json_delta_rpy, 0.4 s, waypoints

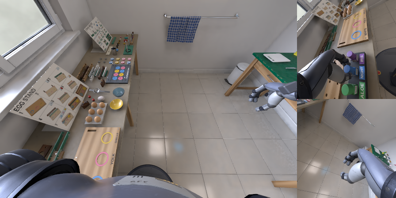R 439 -381 1161, 0 0 -100, 100 0 0, 29, tips 15 25 124, 23 69 125, 6 69 125, -10 40 66, -22 39 59. L -166 236 875, 1 -2 -100, -78 -62 0, 22, tips 15 -27 125, 24 -63 126, 6 -65 126, -10 -40 66, -21 -39 60. Base. Head 9 53. Camera 124 12 1522, 60 9 -79, 15 -99 0

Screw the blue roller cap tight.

{"right": {"thumb": {"thumb_x": -0.1, "thumb_y": 0.1, "thumb_z": 0.0}, "index": {"index_x": 0.1, "index_y": -0.2, "index_z": -0.2}, "middle": {"middle_x": 0.0, "middle_y": 0.1, "middle_z": 0.0}, "ring": {"ring_x": 0.0, "ring_y": 0.1, "ring_z": -0.4}, "little": {"little_x": 0.2, "little_y": 0.0, "little_z": 0.0}}, "left": {"position": {"x": -0.1, "y": -0.2, "z": -0.4}, "rotation": {"roll": 0.0, "pitch": 0.0, "yaw": -13.7}, "grip": 0.04, "thumb": {"thumb_x": 2.0, "thumb_y": -24.0, "thumb_z": -8.3}, "index": {"index_x": -2.0, "index_y": 8.5, "index_z": -3.9}, "middle": {"middle_x": 0.0, "middle_y": 8.6, "middle_z": -3.9}, "ring": {"ring_x": 0.0, "ring_y": 0.0, "ring_z": -4.2}, "little": {"little_x": 0.9, "little_y": -0.5, "little_z": -3.9}}, "base": {"forward": -0.1, "left": 0.0, "turn_left": 0.0}}
